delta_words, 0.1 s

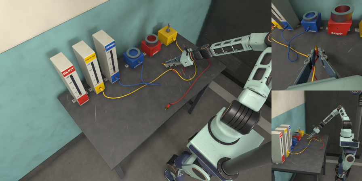R 219 969 815, -69 69 24, 34 0 94, 13. Base. Camera 1054, 0 85 53, 100 1 0

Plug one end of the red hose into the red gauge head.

R right 2 down 8 away 39 cw 12 close 13 B500500500
